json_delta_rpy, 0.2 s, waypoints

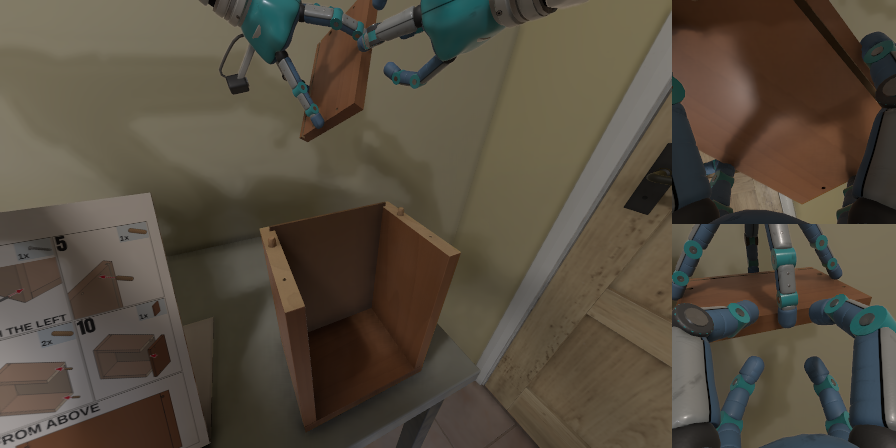R 518 49 416, 67 73 -16, 74 -63 24, 51, tips 0 -32 123, 32 0 123, 0 32 123, -32 0 123. L 571 131 385, 58 -64 -50, 47 77 -44, 123, tips 0 68 123, 91 0 113, 0 -68 123, -90 0 114. Base. Head 14 31. Camera 164 22 374, 83 21 -52, 25 -97 0

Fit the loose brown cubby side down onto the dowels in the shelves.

{"right": {"position": {"x": 13.9, "y": 14.6, "z": -0.5}, "grip": 0.41, "thumb": {"thumb_x": 0.0, "thumb_y": -0.2, "thumb_z": 0.0}, "index": {"index_x": 0.3, "index_y": 0.0, "index_z": 0.1}, "middle": {"middle_x": 0.0, "middle_y": 0.3, "middle_z": 0.1}, "ring": {"ring_x": -0.3, "ring_y": 0.0, "ring_z": 0.1}}, "left": {"position": {"x": -0.2, "y": 0.2, "z": 0.6}, "rotation": {"roll": 0.1, "pitch": 0.0, "yaw": 0.0}, "grip": 0.86, "thumb": {"thumb_x": 0.0, "thumb_y": -36.6, "thumb_z": 1.7}, "index": {"index_x": -5.3, "index_y": 0.0, "index_z": 4.0}, "middle": {"middle_x": 0.0, "middle_y": 54.1, "middle_z": -3.3}, "ring": {"ring_x": 5.7, "ring_y": 0.0, "ring_z": 4.0}}, "head": {"pan": 0.1, "tilt": 0.0}}
